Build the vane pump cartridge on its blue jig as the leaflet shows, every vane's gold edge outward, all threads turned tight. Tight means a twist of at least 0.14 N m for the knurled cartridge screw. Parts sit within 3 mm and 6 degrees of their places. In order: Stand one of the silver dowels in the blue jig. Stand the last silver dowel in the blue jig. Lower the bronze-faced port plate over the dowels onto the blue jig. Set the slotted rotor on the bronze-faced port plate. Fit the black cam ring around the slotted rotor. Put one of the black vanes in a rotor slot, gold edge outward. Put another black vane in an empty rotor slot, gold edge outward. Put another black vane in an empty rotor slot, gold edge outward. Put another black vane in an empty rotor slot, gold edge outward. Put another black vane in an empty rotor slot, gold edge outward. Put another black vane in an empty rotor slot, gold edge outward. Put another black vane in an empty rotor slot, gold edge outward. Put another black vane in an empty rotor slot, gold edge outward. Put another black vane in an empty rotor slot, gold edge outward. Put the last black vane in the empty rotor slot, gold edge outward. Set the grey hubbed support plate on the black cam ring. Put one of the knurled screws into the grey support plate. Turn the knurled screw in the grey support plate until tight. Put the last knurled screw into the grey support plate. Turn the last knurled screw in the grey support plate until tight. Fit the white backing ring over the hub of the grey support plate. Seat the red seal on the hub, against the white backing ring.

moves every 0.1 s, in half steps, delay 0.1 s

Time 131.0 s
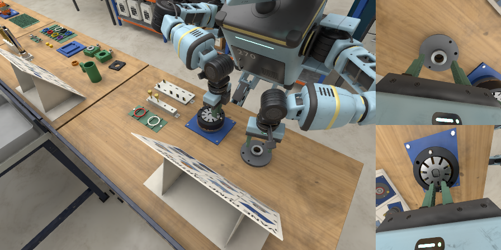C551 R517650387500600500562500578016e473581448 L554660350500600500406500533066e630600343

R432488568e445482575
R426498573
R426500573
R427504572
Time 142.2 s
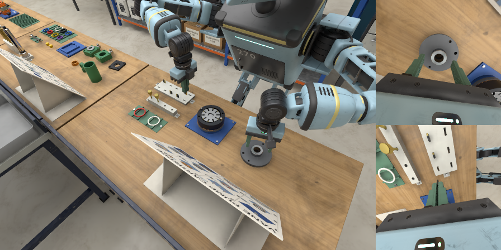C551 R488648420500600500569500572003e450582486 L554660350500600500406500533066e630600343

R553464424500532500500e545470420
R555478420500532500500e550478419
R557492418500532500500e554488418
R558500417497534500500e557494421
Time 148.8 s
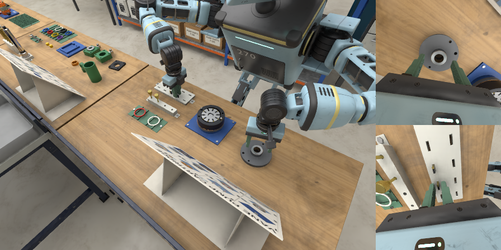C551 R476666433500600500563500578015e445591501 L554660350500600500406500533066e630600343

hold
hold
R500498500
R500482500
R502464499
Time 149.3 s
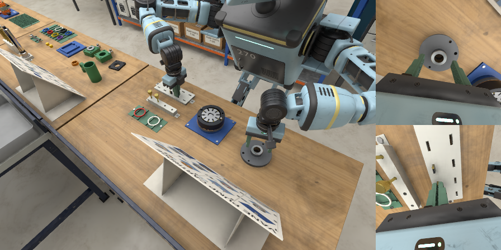C551 R476666433500600500563500578003e445591501 L554660350500600500406500533066e630600343

R505442493500496500500
R511426483500492500500
R529430457500482500500e517460452
R547446432503472500500e521460422
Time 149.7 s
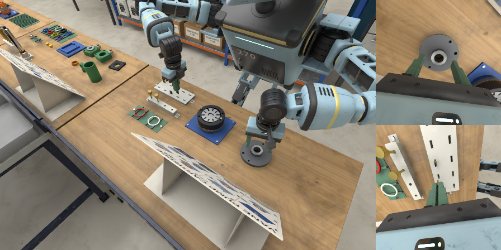C551 R477654431500600499560501580003e446587501 L554660350500600500406500533066e630600343

R556456417501466502500e528468406
R559460414500464500500e532478405
R560466413499464498500e539480407
R560474413499464498500
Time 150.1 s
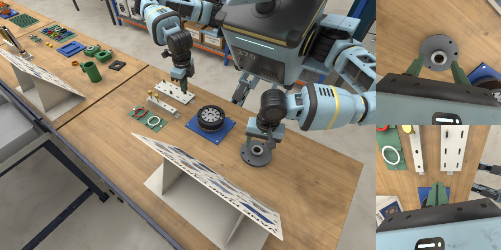C551 R488644414499600500540500592003e452580482 L554660350500600500405500533066e630600343

R560488413500462500500
R557502416500464500500
R546522433498472501500
R528534458497482500500
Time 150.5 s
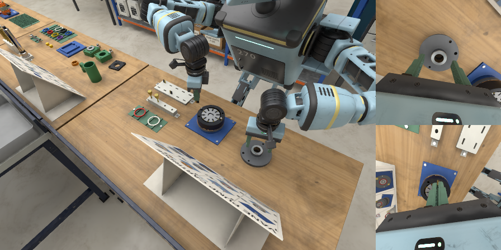C551 R501640396500600501513499599003e462579462 L554660350500600500406500533066e630600343

R512538480
R502534493500498500500
R500522500
R500508500
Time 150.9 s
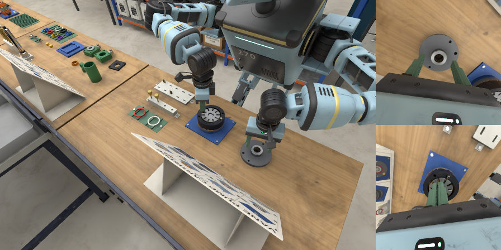C551 R505647390500600500505500600003e465584455 L554660350500600500406500533066e630600343

hold
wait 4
R501502502
R501504502
R500506503500502500500e498496504
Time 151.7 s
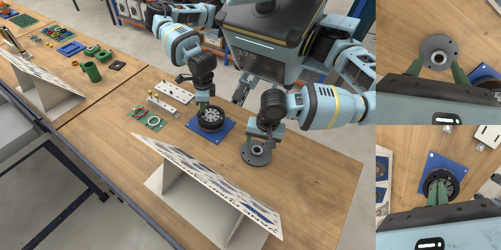C551 R505649390500600500505500600003e465584455 L554660350500600500406500533066e630600343

R498508501e501494502
R500510500
R502510499
R500510500
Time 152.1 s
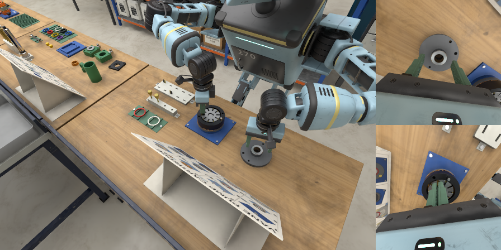C551 R505651390500600500506500600003e465584455 L554661350500600500406500533066e630601343

R500510500
R500510500
R500510500
R500510500500500500513
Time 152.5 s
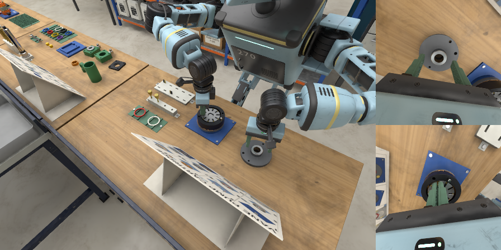C551 R505653390500600500506500600003e465585455 L554660350500600500406500533066e630600343

R500510500
R501508502
hold
hold
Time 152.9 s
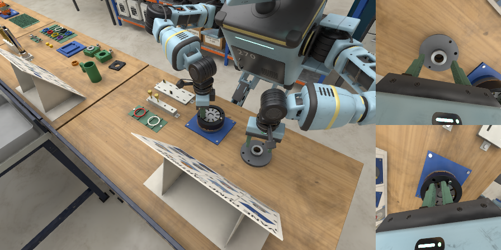C551 R505655390500600500505500600016e465586454 L554660350500600500406500533066e630600343

R499500498
hold
hold
hold
R500484500
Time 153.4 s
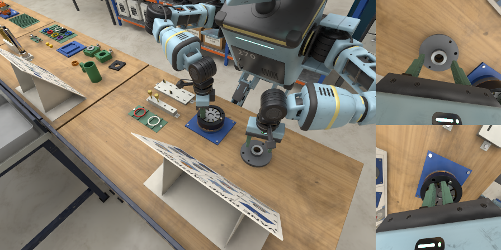C551 R505655390500600500506500600016e465586454 L554660350500600500406500533066e630600343

R498468504
R485456520500506500500
R469454541500514500500
R452470561500522500500
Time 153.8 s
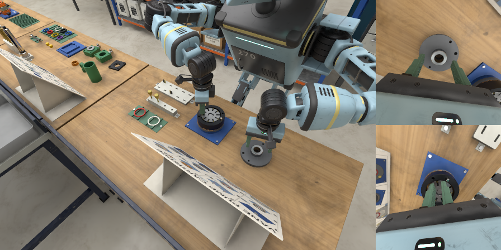C551 R504649392500600500507500600016e464583457 L554660350500600500406500533066e630600343

R441492576500528500500
R436508582500532500500e454494591
R436514582500530500500
R439520583502530499500
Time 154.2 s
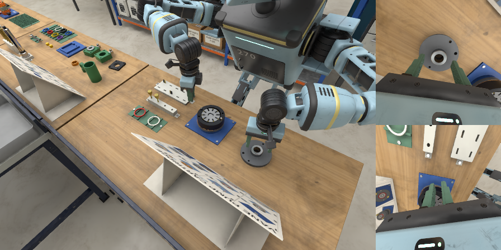C551 R492646407500600500527501596016e454581474 L554660350500600500406500533066e630600343

R439526583502530499500
R438526581500530500500
R438526581501528502500e482518596
R444528573501526502500
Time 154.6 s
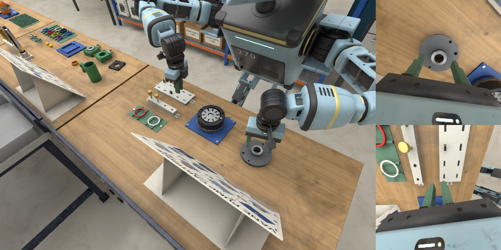C551 R478651425500600500548500588016e447585495 L554660350500600500406500533066e630600343

R452532561500524500500
R468542540500516500500
R484548521
R495544507
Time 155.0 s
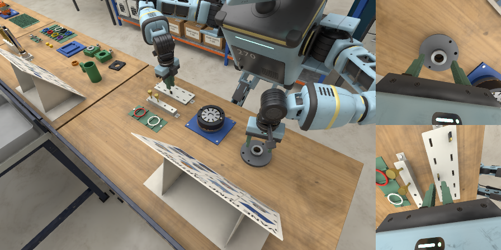C551 R468659438500600499562500578016e445591511 L554660350500600500406500533066e630600343

R498536501
R500520500
R500506500500502500500
hold
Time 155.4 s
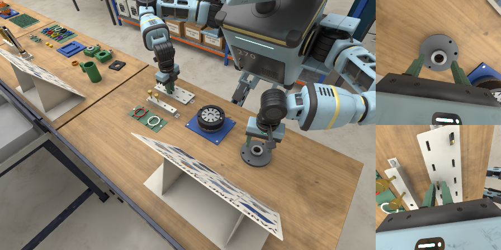C551 R468666439500600500562500578016e445594512 L554660350500600500405500533066e630600343

hold
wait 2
R500500500500500500484
hold
hold
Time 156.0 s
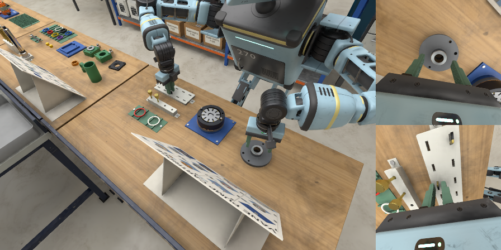C551 R468666439500600500563500578016e445594511 L554660350500600500406500533066e630600343

hold
R500496500
R500484500e503486500
R502468499
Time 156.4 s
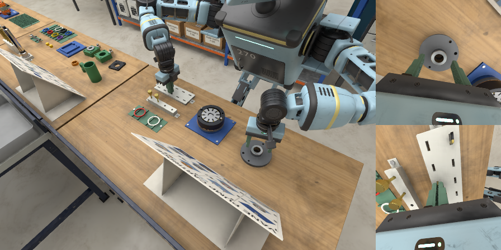C551 R468666439500600500563500578003e445594511 L554660350500600500406500533066e630600343

R506444495
R512430487500504500500
R534436466500514500500
R556452445502524499500e512456427
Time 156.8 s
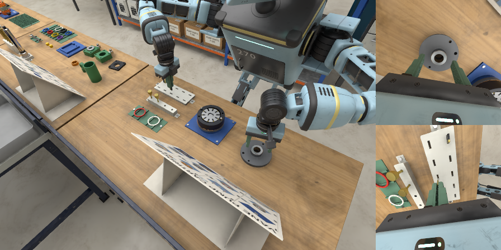C551 R469655438500600499564501577003e446589511 L554660350500600500406500533066e630600343

R568462432500530500500e519454408
R573468428500530500500e524458407
R574468430500530500500
R573470428500530500500
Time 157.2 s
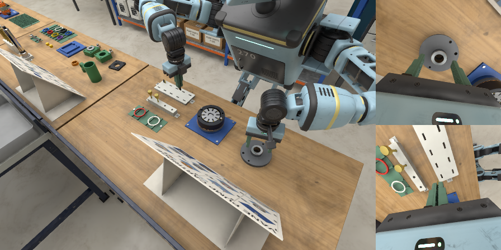C551 R483646425500600500578500563003e449580493 L554660350500600500405500533066e630600343

R573476428500530500500
R574482430499532498500e549472415
R574492430497530500500
R568504432498528501500
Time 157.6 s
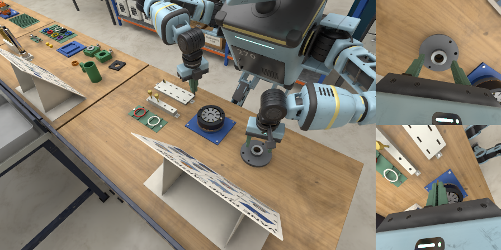C551 R499640409500600501590500543003e458573473 L554661350500600500406500533066e630600343

R551522449500522500500
R531536469499514498500
R514538486
R505532496
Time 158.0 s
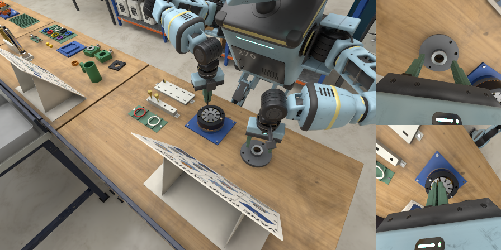C551 R510644398500600501596500527003e466574459 L554660350500600500406500533066e630600343

R500520500
hold
hold
hold
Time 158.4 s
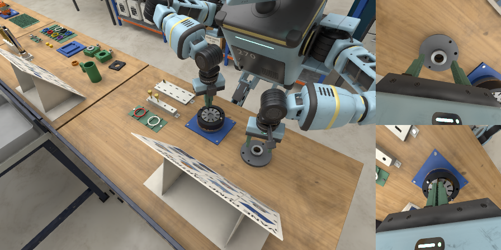C551 R511649397500600500596500527003e466576458 L554660350500600500406500533066e630600343

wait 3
R500502500500502500500
R500504500
R501508502
R501510502
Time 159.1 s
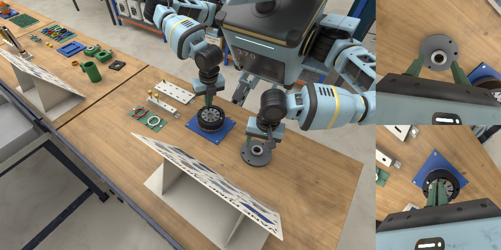C551 R511649397500600500597500526003e466576458 L554660350500600500406500533066e630600343

R500510500
R499510498
R500510500
R500510500
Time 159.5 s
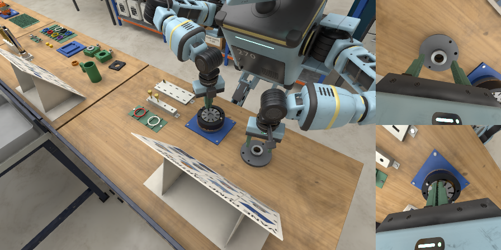C551 R511652397500600500597500526003e466577457 L554660350500600500406500533066e630600343

R500510500e505498496
R500510500
R500508500500500500513
R500510500
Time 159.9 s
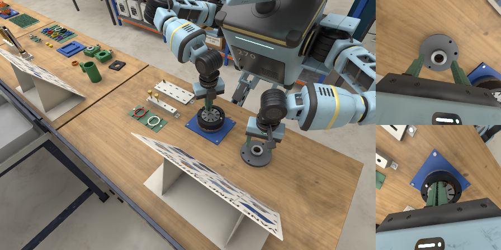C551 R511654397500600500597500526003e466577457 L554660350500600500406500533066e630600343

R500508500
hold
hold
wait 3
R500486500
